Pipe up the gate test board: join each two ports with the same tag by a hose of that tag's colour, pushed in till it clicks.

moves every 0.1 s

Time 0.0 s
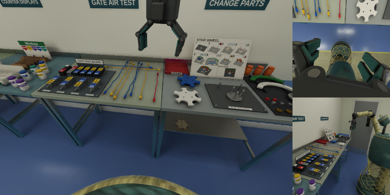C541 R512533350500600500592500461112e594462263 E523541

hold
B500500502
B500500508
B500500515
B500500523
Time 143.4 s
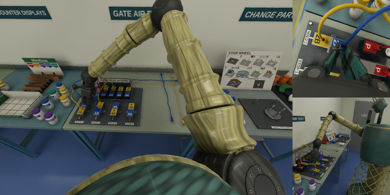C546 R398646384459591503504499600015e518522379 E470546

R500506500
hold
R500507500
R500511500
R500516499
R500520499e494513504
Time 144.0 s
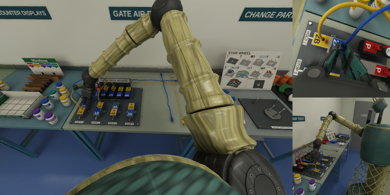C546 R398647385458591504505498600015e518522379 E470546

R500523499e493514504
R501523500e491513503
R501522500e490511502
hold
hold
R501511499
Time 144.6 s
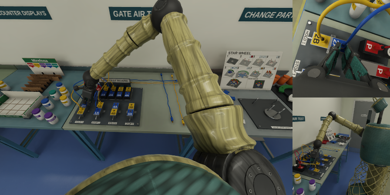C546 R398648385457590504504498600015e518524380 E470546

R501504499
R501500499
R501498499
hold
hold
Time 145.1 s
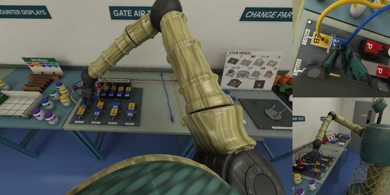C546 R399648384460592503505499600015e518523378 E470546

R501499499500499499513
R501500499
hold
hold
R499496500
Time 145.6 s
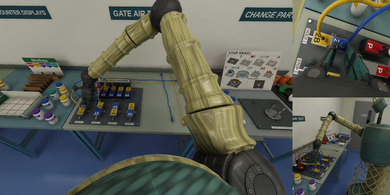C546 R399648384461592503504499600028e518523379 E470546

R499491500
R500484499500502499500
R500476499499504496500e502486494
R499464498499506493500e501481491
R500455498499507492500
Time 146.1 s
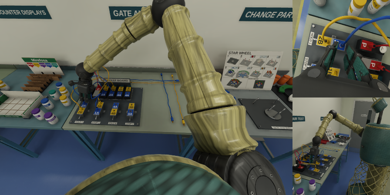C546 R399636384466594504509499600028e519516376 E470546

R501449497499508491500
R502446497498509489500e496470482
R504446496497510488500e496473483
R508447496497511488500e496474482
R514449496496512487500e498475482
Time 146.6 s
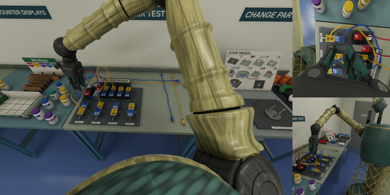C546 R401611382484599505525500597028e518500366 E470546

R519453494495512486500e499477483
R526462494495512486500e503480486
R534473493494513486500
R541484493493513487500
R546493492492513487500
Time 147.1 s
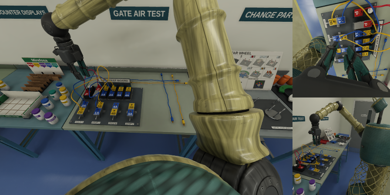C546 R417589379510599495549500587028e522490359 E470546

R550501492492513487500e522497502
R554506491491513488500
R555509492491512489500
R555510492491511489500
R554511491491511490500e530505507
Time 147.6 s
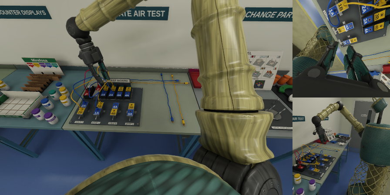C546 R446592374527593475567500574028e536488360 E470546

R553512492491511491500e534508508
R554514493491511491500e534509507
R554515493490510492500
R553515492490510492500
R553516492491510493500e537512505
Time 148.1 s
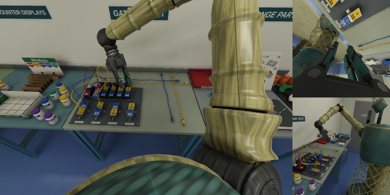C546 R475599370533582454581501559028e556493364 E470546

R553517492491510493500e539515505
R553518493490510494500e539516504
R552520494490510494500e538518504
R550521493490510494500e538520504
R549523493490509495500e537522503
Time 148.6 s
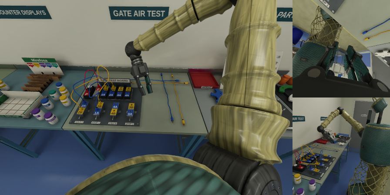C546 R503609366530569434591501542028e578502366 E470546

R549525494490509495500e536523502
R548527495489510496500e535526502
R545530494489510496500e533528502
R542533494489509496500e530530503
R540535495489509497500
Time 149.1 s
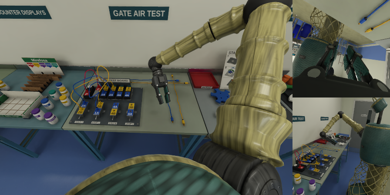C546 R529624363520551417597501524028e597517367 E470546

R535539496489510498500
R530542497489510498500e515536508
R522542498491509498500e508536510
R513537499492507499500e501531511
R506527499494505499500e498523509
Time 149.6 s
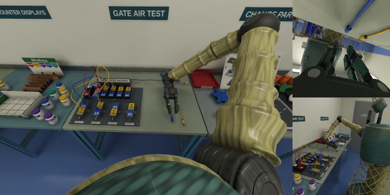C546 R543644362507534406600501508028e604535371 E470546

R502518499497504499500
R500509499499502500500
hold
hold
hold
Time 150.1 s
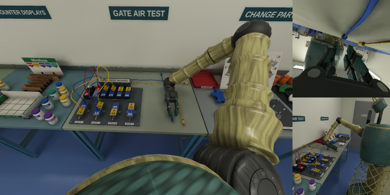C546 R544651362503530405600500503028e603539373 E470546

hold
R498506499
R497512498499501500500
R498513499
R499511500
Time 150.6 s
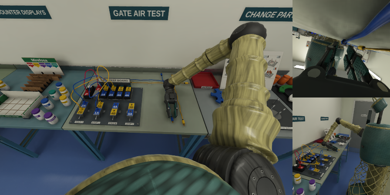C546 R543655361502529404600500502028e601542375 E470546

R499507499501500500500
R499503499
hold
hold
R500500500500500500472
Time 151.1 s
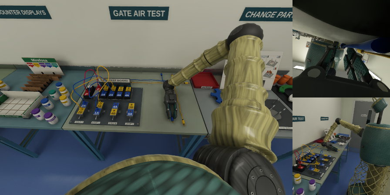C546 R543657361502529404600500502028e600543376 E470546

hold
hold
hold
hold
hold
R495490498502499500500
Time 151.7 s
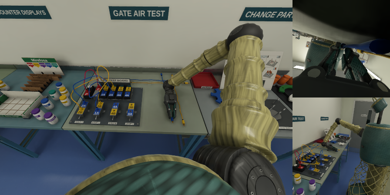C546 R543657361502529404600500502015e600543376 E470546

R489479496505498500500e505483493
R483469496508496500500e505474490
R479462496509495500500
R476458497510495501500
R473457499511494501500e496464487
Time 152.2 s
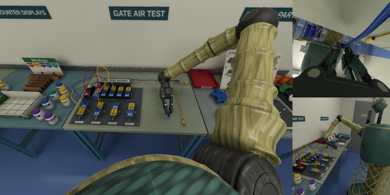C546 R534641360509543410600500510015e601528370 E470546

R471457501511494502500
R470457504511494502500
R468459508512494502500e484466490
R466462511512493502500e483468491
R464465515513493503500e478471493
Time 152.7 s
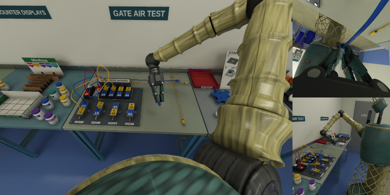C546 R519620363516561423598500521015e593509364 E470546

R463469520514493504500e476473493
R462474524514493505500e474477495
R461479527514492505500e473481497
R461487531515492506500e472486499
R462494534516492506500e472490501
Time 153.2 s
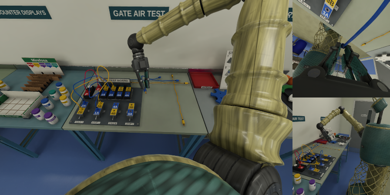C546 R496605377520582447593501537015e578497362 E470546

R464501535516492507500e474494503
R467508534515492508500e477497505
R469515532515492508500e480501506
R471520530515492508500e483504506
R474526525515492509500e487506507
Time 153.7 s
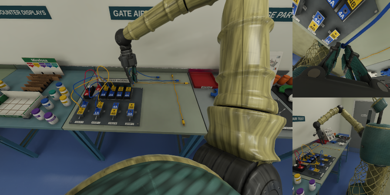C546 R478610396515596474586501551015e565496365 E470546

R476530521515492510500e490506506
R479533517514491510500e492507507
R480535514514491511500e493508507
R481535511514492511500e493507506
R481534507513492511500e491507505
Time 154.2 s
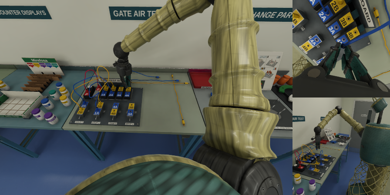C546 R465628405498600501577501564015e559501369 E470546

R480529504513492512500e489504503
R479524503512492511500
R481515501509493510500
R485508500506495507500
R493504500503498504500
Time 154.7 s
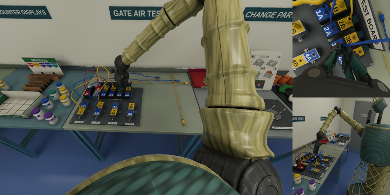C546 R455638406480596517568501574015e551501370 E470546

hold
hold
hold
hold
hold
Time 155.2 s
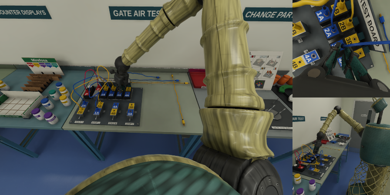C546 R454639406478596518567501574015e551501370 E470546

hold
hold
hold
R499504498502500500500
R498508496502500501500
R498508497
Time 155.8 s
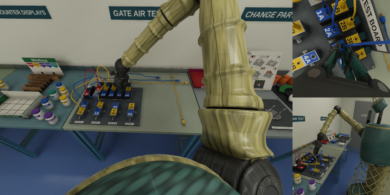C546 R454641406477595520567501574015e548500370 E470546

R499506499501500500500
R500506500e496503502
R500507499e498504503
R500507500e496503502
R500508500
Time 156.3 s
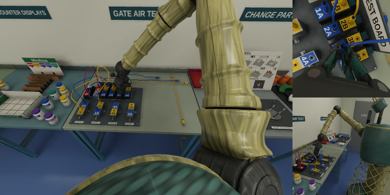C546 R454644406477595521567500574015e546501370 E470546

R500507500
hold
hold
R500509500
R500514500
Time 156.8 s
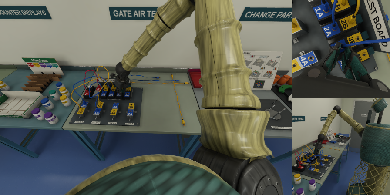C546 R454645406476595522567500574015e544501370 E470546

R501518500
R501518500
R501518500
hold
R501518500
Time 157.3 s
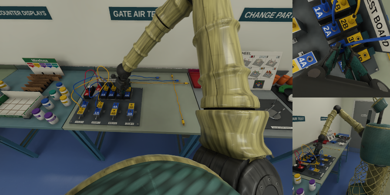C546 R454646406474594523567500574015e542500370 E470546

hold
hold
R501510500
R501503500e507507505
R501499500
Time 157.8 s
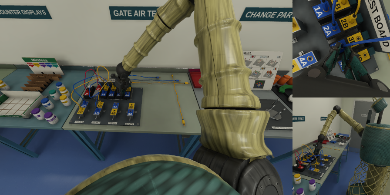C546 R454646405476595521567500574015e545500370 E470546

R500497499
R500497499
R501497499
R501497499
hold
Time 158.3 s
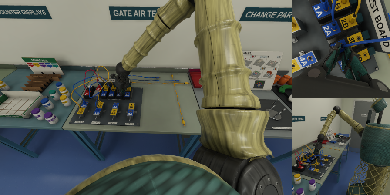C546 R454646405477595521567500574015e545501370 E470546

R501497499500500500513
R501498499
R500499499
hold
hold
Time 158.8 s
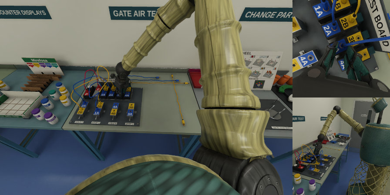C546 R454645405477595521567500574028e545501370 E470546

R500497500
R500491500
R500484501498498498500
R501478502496496495500
R504470506494494492500e526507503
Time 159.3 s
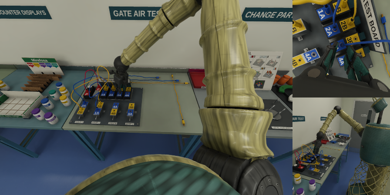C546 R455637406481597516564500577028e550501370 E470546

R508463509493492490500e526508503
R513461514491491489500
R518463519491490488500
R522469523492490487500
R526475526493490487500e501505503
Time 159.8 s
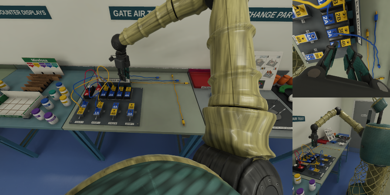C546 R464618416501600499549500587028e560503371 E470546

R530482529493490486500e497507505
R533488532493490486500e491507505
R533494533494490485500e487507505
R534498533495490485500e485509507
R535502533496490485500e483510507
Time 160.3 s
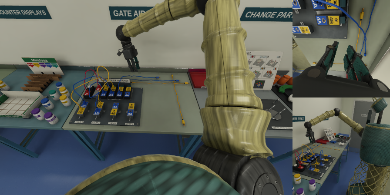C546 R482613433528596490531501595028e556508374 E470546

R536505534497490485500e481510507
R536510534497490484500e480513508
R534512533498490484500e479515509
R534516531499489484500e479516509
R533518531499489484500e478517508
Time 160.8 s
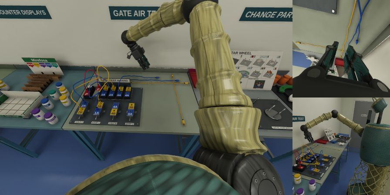C546 R501619451555583492513501599028e546515378 E470546

R532521530499490484500e477519508
R531524529500489484500e478521509
R529526527501489484500e480522508
R527528524502489484500e478524508
R524531521502489484500e477525507
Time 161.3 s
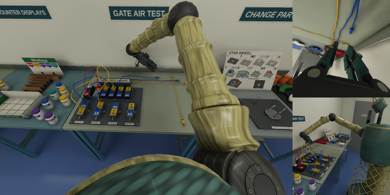C546 R517633466576564504494501600028e535527383 E470546

R520534518503489484500e477526506
R514534514503490486500e477528506
R509531509503491488500e478526505
R505524505503493490500e482521503
R501517502502495493500
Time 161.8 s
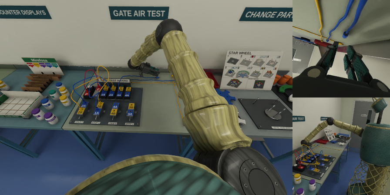C546 R524648471587547517480501598028e524541386 E470546

R499509500501497497500
hold
hold
hold
hold
R501505499501500499500
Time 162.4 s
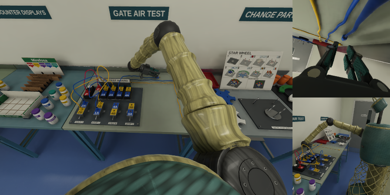C546 R523651471587544520477500597028e522543386 E470546

R502511498501499498500
R501513498501499498500
R500510499
R499506499
R499503499
